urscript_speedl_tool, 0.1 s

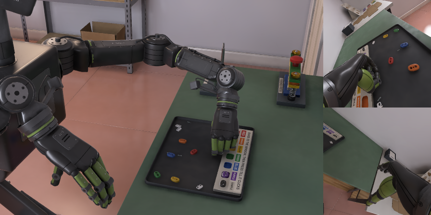R -152 577 657, 0 100 0, 94 0 -33, 96, tips 15 -12 123, 21 106 124, 4 106 125, -13 107 122, -28 104 102. L 157 788 1048, -8 100 -1, 14 3 99, 0, tips 17 -40 106, 19 -53 108, 6 -43 69, -10 -41 61, -21 -40 56. Base. Camera 789, 0 52 86, 100 0 0

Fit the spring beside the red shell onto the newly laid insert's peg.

speedl(in_tool([0.000, 0.000, 0.000, 0.00, 0.00, 0.00]), a=5) # right
rq_move(0) # right
set_thumb([0.000, 0.000, 0.000]) # right
set_index([0.000, 0.000, 0.000]) # right
set_middle([0.000, 0.000, 0.000]) # right
set_ring([0.000, 0.000, 0.000]) # right
set_little([0.000, 0.000, 0.000]) # right
speedl(in_tool([0.000, 0.000, 0.000, 0.00, 0.00, 0.00]), a=5) # left
rq_move(254) # left
set_thumb([0.000, 0.000, 0.000]) # left
set_index([0.000, 0.000, 0.000]) # left
set_middle([0.000, 0.000, 0.000]) # left
set_ring([0.000, 0.000, 0.000]) # left
set_little([0.000, 0.000, 0.000]) # left
set_base([0.000, 0.000, 0.00])
